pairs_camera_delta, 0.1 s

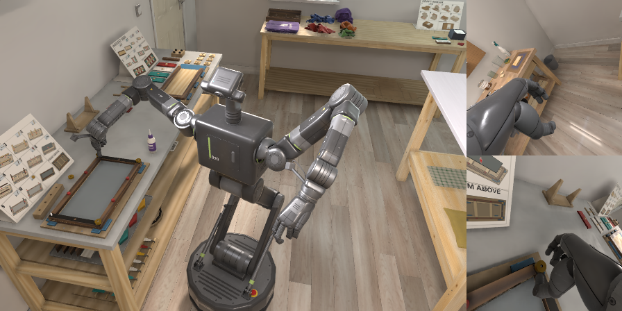R -669 -12 1713, -2 80 60, -49 -53 69, 27, tips 17 19 110, 16 77 113, 6 43 79, -10 40 66, -22 39 59. L 164 240 1071, -2 79 62, 75 -40 52, 46, tips 15 -16 124, 24 -77 125, 6 -77 125, -10 -40 66, -22 -39 60. Base. Camera 1119, 1 -79 -62

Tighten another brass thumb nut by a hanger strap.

R: position x=+0 y=+0 z=+0 grip=+51 thumb thumb_x=-1 thumb_y=-27 thumb_z=+14 index index_x=+3 index_y=+26 index_z=+12 middle middle_x=-1 middle_y=+42 middle_z=+46 ring ring_x=+0 ring_y=+0 ring_z=+0 little little_x=+1 little_y=+0 little_z=+0 | L: position x=+0 y=+0 z=+0 grip=+1 thumb thumb_x=+0 thumb_y=+0 thumb_z=+0 index index_x=+0 index_y=+1 index_z=+0 middle middle_x=+0 middle_y=+0 middle_z=+0 ring ring_x=+0 ring_y=+0 ring_z=+0 little little_x=+0 little_y=+0 little_z=-1
